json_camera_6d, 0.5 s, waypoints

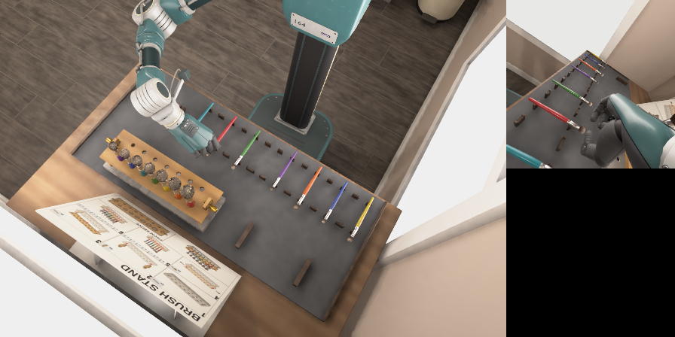R -135 -68 1104, 4 31 95, 85 49 -20, 9, tips 17 30 106, 18 64 108, 6 43 74, -10 40 66, -21 39 60. Base. Camera 1083, 6 -38 -92
{"arm": {"position": [-0.135, -0.068, 1.104], "rotation": [0.530, -0.814, 0.239, 0.847, 0.494, -0.197], "gripper": 0.009, "thumb": [0.017, 0.030, 0.106], "index": [0.018, 0.064, 0.108], "middle": [0.006, 0.043, 0.074], "ring": [-0.010, 0.040, 0.066], "little": [-0.021, 0.039, 0.060]}, "base": [0.000, 0.000, 0.000]}

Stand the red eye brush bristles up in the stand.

{"arm": {"position": [-0.115, -0.064, 1.134], "rotation": [0.523, -0.846, 0.104, 0.844, 0.496, -0.205], "gripper": 0.010, "thumb": [0.017, 0.029, 0.106], "index": [0.018, 0.064, 0.108], "middle": [0.007, 0.043, 0.074], "ring": [-0.010, 0.040, 0.066], "little": [-0.021, 0.038, 0.060]}, "base": [0.000, 0.000, 0.000]}
